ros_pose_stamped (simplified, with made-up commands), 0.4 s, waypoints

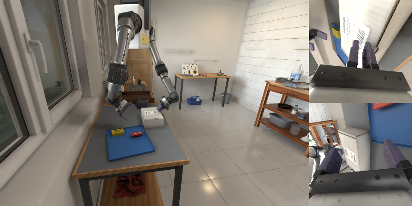R 40 -262 147, 74 13 -66, -58 -36 -73, 94. L 220 -49 108, -72 -29 -63, 59 24 -77, 12. Base. Camera 404 -1204 605, -18 92 -35, 98 20 2
right_pose: {position: {x: 0.0397, y: -0.2625, z: 0.1473}, orientation: {x: -0.766, y: 0.492, z: -0.305, w: 0.281}}
right_gripper: {position: 0.0940}
left_pose: {position: {x: 0.2200, y: -0.0487, z: 0.1082}, orientation: {x: -0.504, y: -0.750, z: 0.356, w: 0.238}}
left_gripper: {position: 0.0124}
base: {forward: 0.0000, left: 0.0000, turn_left: 0.000}

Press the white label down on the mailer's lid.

right_pose: {position: {x: 0.0392, y: -0.2624, z: 0.1472}, orientation: {x: -0.766, y: 0.492, z: -0.305, w: 0.280}}
left_pose: {position: {x: 0.2102, y: -0.0521, z: 0.1196}, orientation: {x: -0.535, y: -0.794, z: 0.241, w: 0.161}}
base: {forward: 0.0001, left: -0.0001, turn_left: 0.000}
